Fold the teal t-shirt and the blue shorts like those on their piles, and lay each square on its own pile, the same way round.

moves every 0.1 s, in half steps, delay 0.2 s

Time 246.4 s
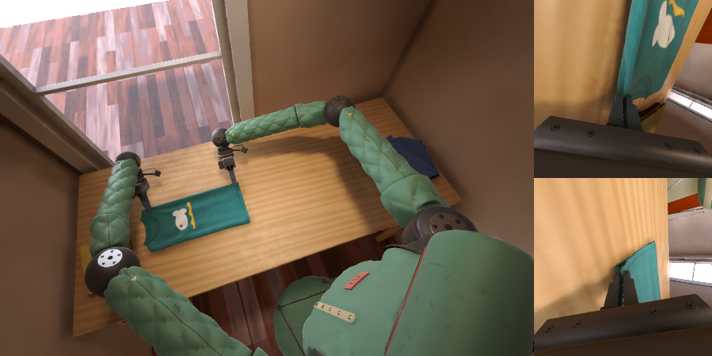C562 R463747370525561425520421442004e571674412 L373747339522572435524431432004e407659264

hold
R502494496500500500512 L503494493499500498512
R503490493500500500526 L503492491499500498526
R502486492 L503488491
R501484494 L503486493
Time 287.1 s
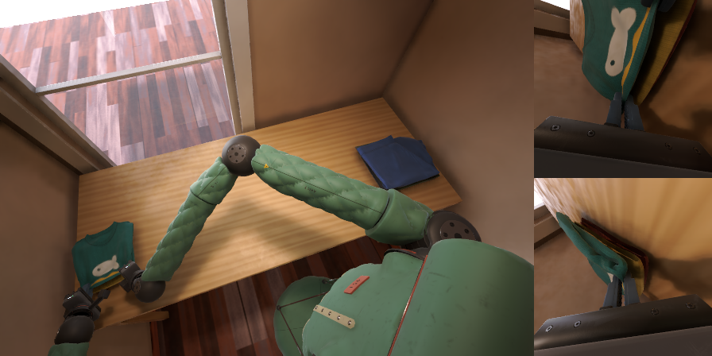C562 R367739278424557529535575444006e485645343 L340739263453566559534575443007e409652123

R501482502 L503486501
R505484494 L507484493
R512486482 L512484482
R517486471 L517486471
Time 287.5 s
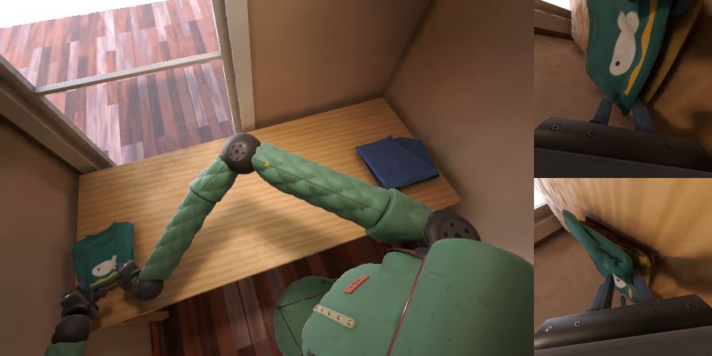C562 R367736278424558529535575444032e485643344 L339737264453566558535575443032e409652123

R521486466 L519488468
R517486476497502499500 L515488475497500499500
R511484488496502498503 L508488490
R508478494494502495500 L505484497496500498500
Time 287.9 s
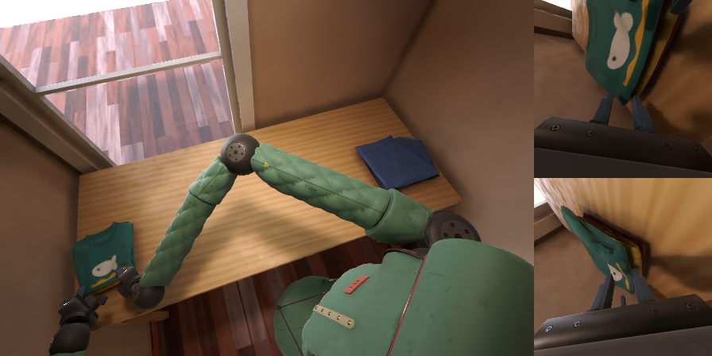C562 R370734272424558529535575443032e485642342 L342735258453566558534575443032e413652117

R510470493491502494504e499488496 L504480495493500497503
R513462491488504494500e502484499 L506474491491500497500e496490508
R518456490486506490503e503488505 L508470490489500498500e496490508
R522450492484506487500 L508460490488500496500
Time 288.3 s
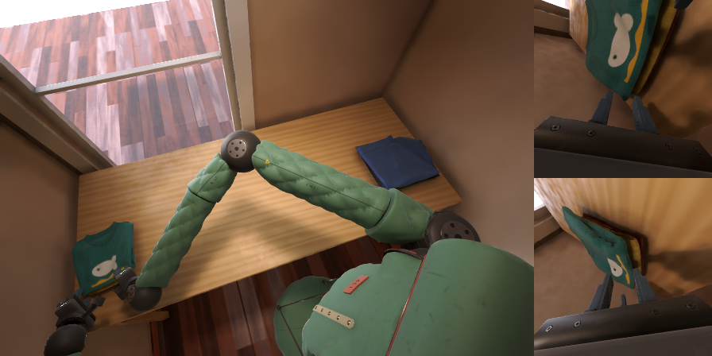C562 R371729271426562528536570439036e485639343 L342732257454569556536572440035e414651116

R525456495484506487503 L510464490485500493504
R529460500485504486500 L509460492484500494500
R531466506489502481503 L509460492484498494503
R534468513491500480500 L510460493484494491500
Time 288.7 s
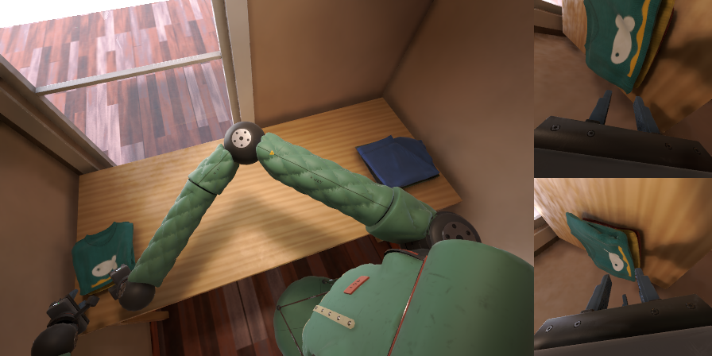C562 R375720269433571523539560430042e488635347 L344725255457576549538564434039e414649115

R534468518492500478503 L511460495486490487504
R536472524494500480500 L510462498489486484500
R538470530494500480503 L513464498490482482503
R541474538494500480500 L513466498490480482500
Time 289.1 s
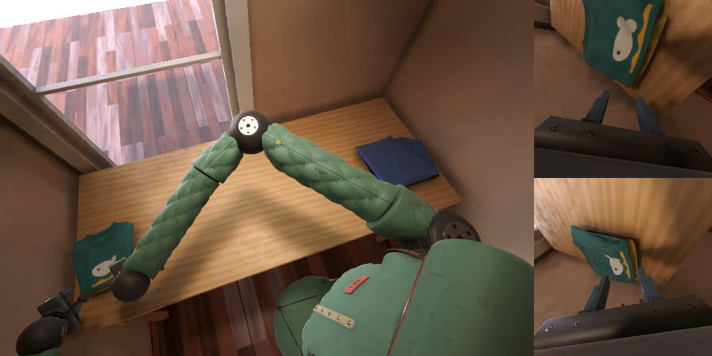C562 R382714272444581519547549426048e492631352 L345717253460583539546554430046e414648116

R540474543492500478503 L516464499490480482504
R544476550492500478500 L517464500489480481500
R545478554494500480504e527496535 L518466502490480482503
R545478561494498480500 L518466502490480482500e479476536
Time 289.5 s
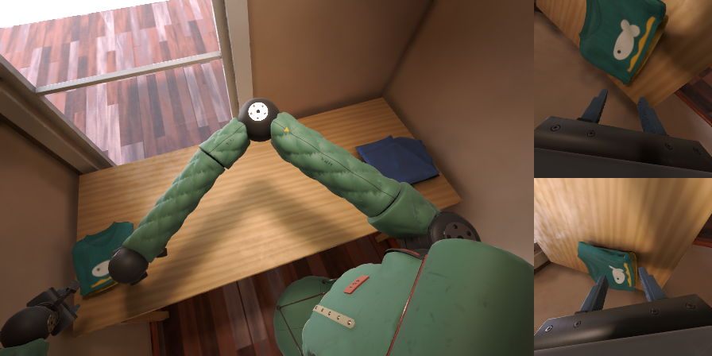C562 R390709280457589514553538424054e497627360 L348711253467590527562542434053e411645120

R547478567495498479500 L521468502490480482503e479478536
R548482576494500477500 L521468502490480482500e478480539
R550484580492500478506 L522470504490480482504
R550486587494500480500 L522470507492480481500
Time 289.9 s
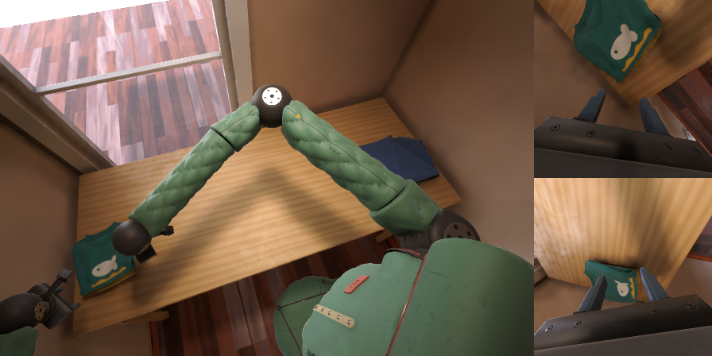C562 R399705294471595510559526423058e506625371 L351705253476596517576529442059e408641125

R550486590494500480500 L523472508492482481503
R551488591494500480500 L523474508490482482500
R549492588495500482504 L523478508491484484500
R544494581496500483500 L521480510493486486500
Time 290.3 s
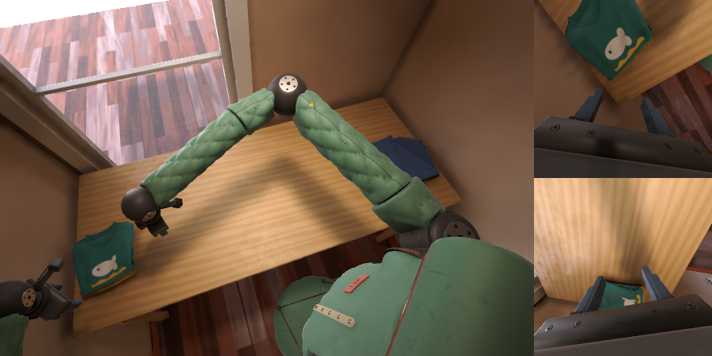C562 R409703312485599505562513422064e517625382 L355699255487599508586515451066e405638130

R537494571496500488500 L518482509495488489503
R532494563498500489500 L516486506494488492500
R526496552499500491500 L513488505494490492500
R522496538497500492500e506504505 L512490506497494492500
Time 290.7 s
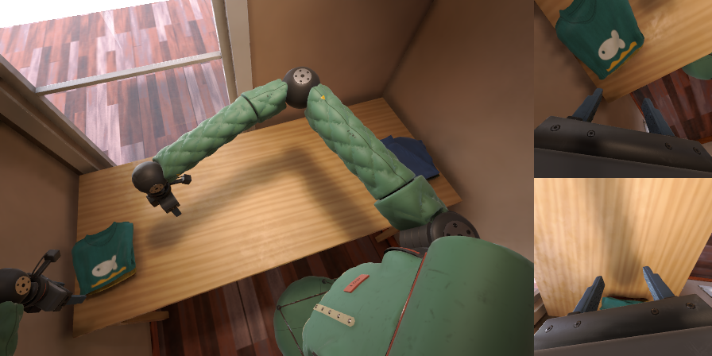C562 R417702329495600501563504422068e527627391 L359696257496600502592504460069e403635135

R515496529e502506503 L508492504499496496500
R510496515499500498500 L506496501499498498500
hold
hold
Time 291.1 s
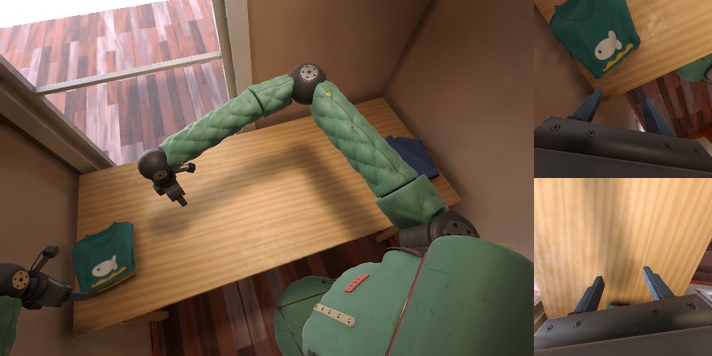C562 R420702336500600500563500422068e532626394 L360695258501600500593500464069e402634137

R503496501
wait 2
R503498501 L507496507500502500500
L510500518500506500496
L513504530500510500500
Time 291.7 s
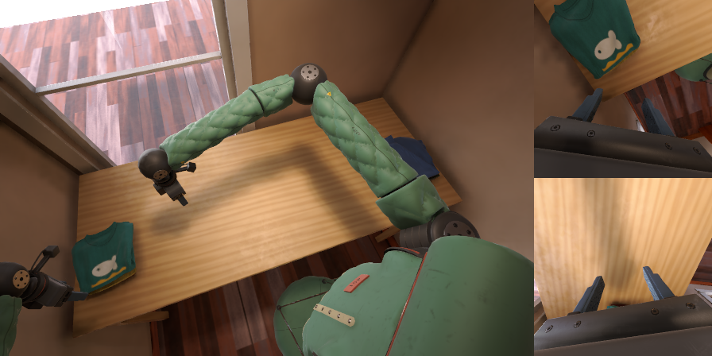C562 R421702336500600500563500422068e532627395 L360695258501600500593499464069e402634138

L517508539500514500493
L523512550500518500500e479492554
L524516559501522502496e477490562
L524518563501524502500
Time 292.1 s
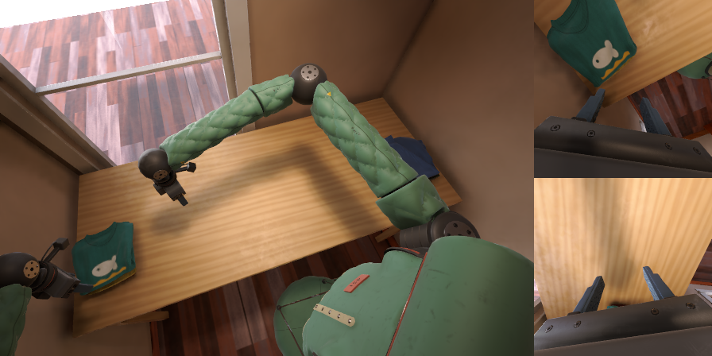C562 R420702336500600500563500422068e532627395 L363697264501600500590499457062e400634142

L524522566500524500496
L523526565500524500500
L522530563501526502496
L519530562501526502500e480506572
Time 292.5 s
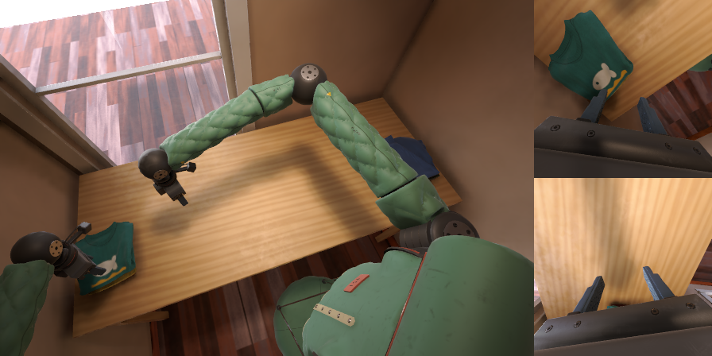C562 R421702336500600500563500422068e532627395 L367702278501600500582499442054e396632153

L518532561500526500496e482502576
L515532560500526500500
L514534559501524502500
L512536560501522502500
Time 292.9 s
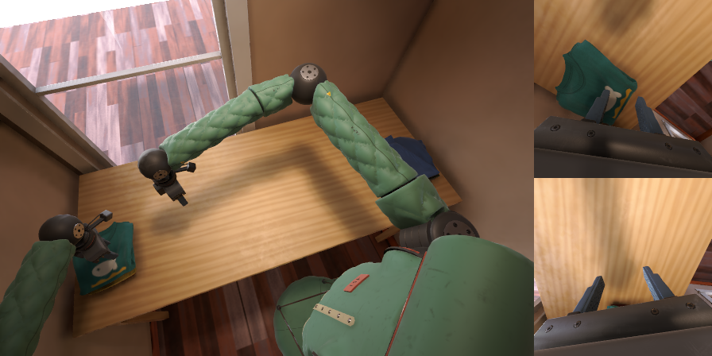C562 R420702336500600500563500422068e532627394 L370709291500600499569499428046e392632166

L511538558500520500496
L509540559502518499500
L508544560501516502500e490522584
L506548554501516502500e493520578
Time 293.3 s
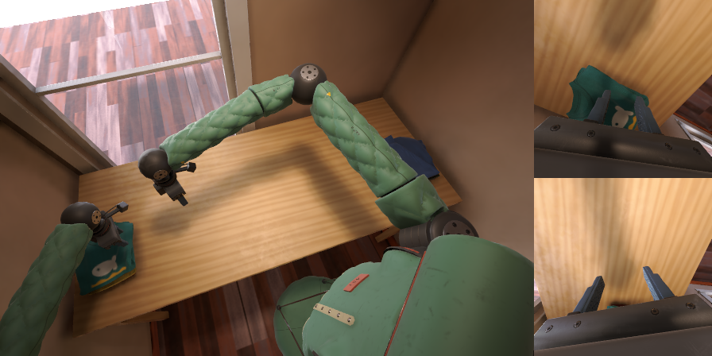C562 R421702336500600500563500422068e532627394 L372718303500600499557499418042e390635178

L505550545501516502500
L503552529500512500500
L504552517500506500497
L501548509
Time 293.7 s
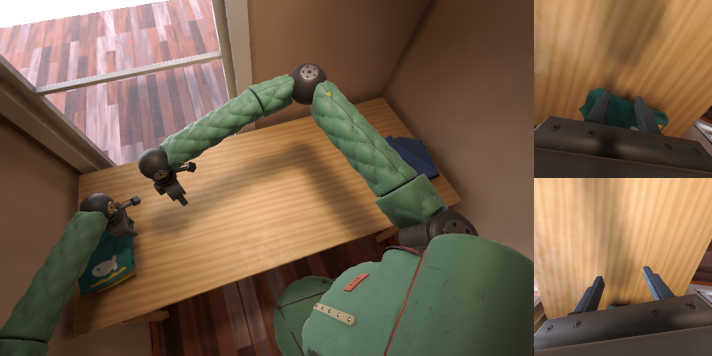C562 R421702337500600500563500422068e532627394 L373729314500600500547500412042e389638191

L502542503
L501528502
L504520502
L504508502e500508524
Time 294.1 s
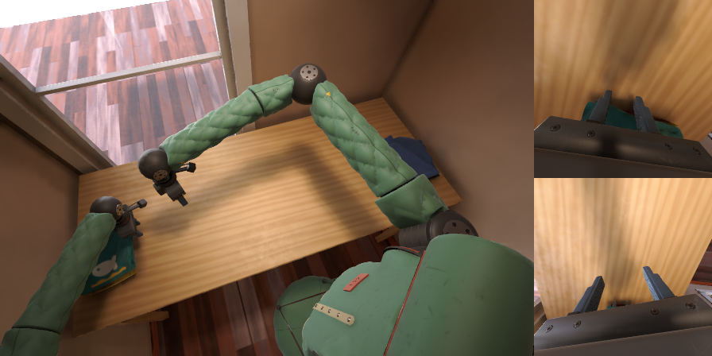C562 R420702336500600500563500422068e532627394 L373739315500600500546500411039e388644195

hold
hold
hold
hold
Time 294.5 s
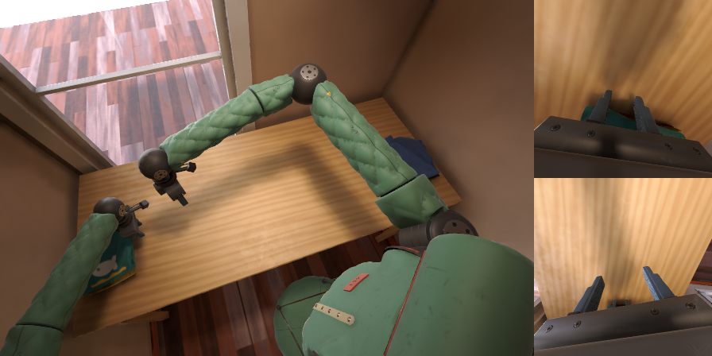C562 R421702336500600500563500422068e532627394 L373741316500600500546500411039e388644196

hold
L499496498
L495496496
L494498495
L494498495
L494498495
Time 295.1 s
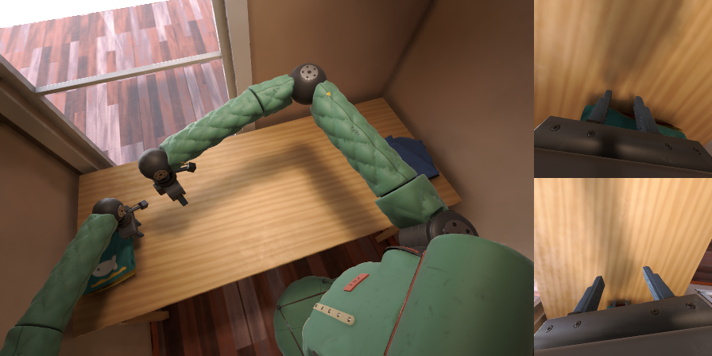C562 R420702336500600500563500422068e532627394 L372741315500600500546500411039e388644196

L491496494
L491498494
L491498494
L492496496
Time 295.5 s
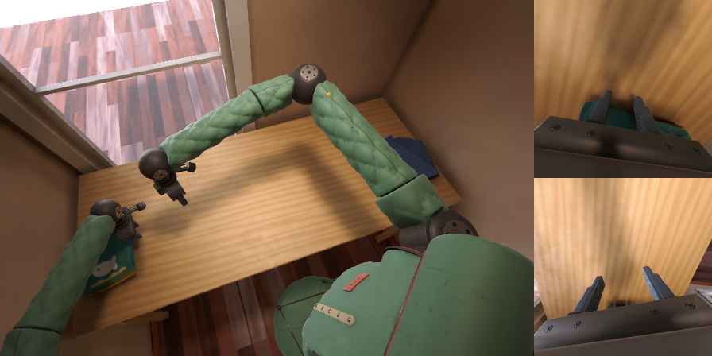C562 R420702336500600500563500422068e532627394 L370742314500600500546500411039e388645195

L491496494
L493496493
L493496493
L492496496
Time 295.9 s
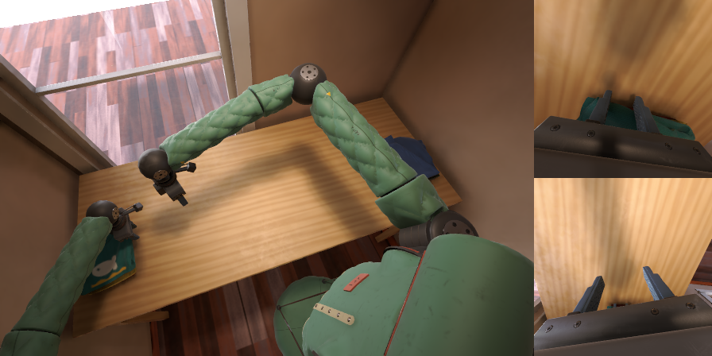C562 R421702336500600500563500422068e532627394 L367742313500600500546500411039e388645194

L492496496
L493496493
L493496493
L491498494
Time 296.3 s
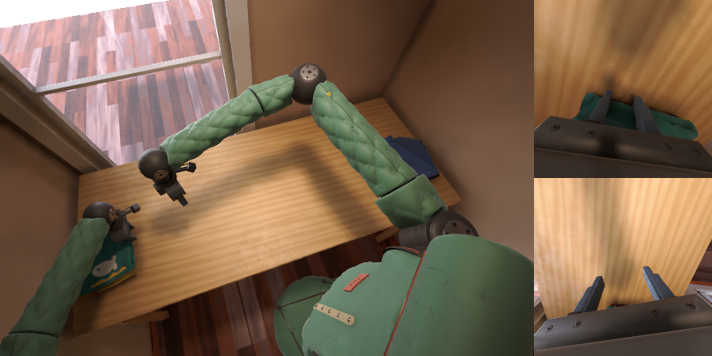C562 R421702336500600500563500422068e532627394 L365742312500600500546500411039e388645193

L491498494
L491496494
L494496495
hold
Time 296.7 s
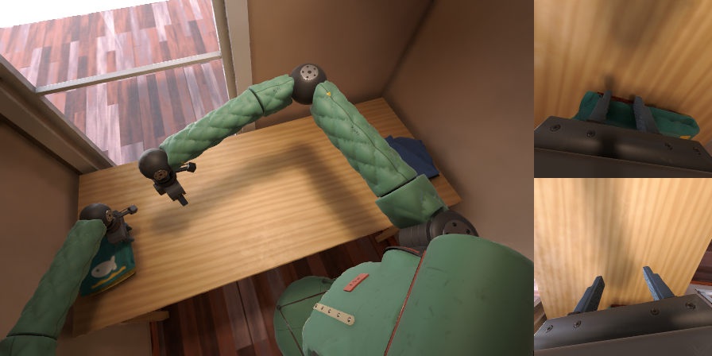C562 R421702336500600500563500422068e532627394 L363742311500600500546500411039e388646192

hold
L503496501
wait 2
L507496503
L512496506
